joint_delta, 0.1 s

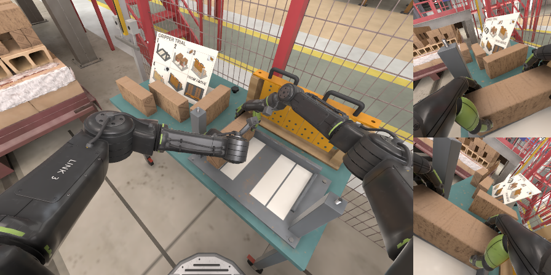R joints 66 28 -70 50 98 -51 -38, 643 -166 126, -5 12 -99, 68 73 6, 61, tips 16 10 125, 21 86 126, 4 86 126, -13 86 122, -28 86 109. L joints 76 0 -106 83 33 -90 148, 532 -54 127, 33 -22 -92, -68 -73 -6, 61, tips 11 -8 124, 20 -83 125, 3 -84 125, -13 -84 122, -28 -85 109. Torso joints 457. Base. Head 0 50. Camera 108 -4 681, 64 0 -77, 0 -100 0

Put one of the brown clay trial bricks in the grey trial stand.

R507505497513497495512485t502540490i500479498m501490498r500497499l501497501 L505504504509499494501485t506460491i500520497m501511498r501505500l500503500 B500500500
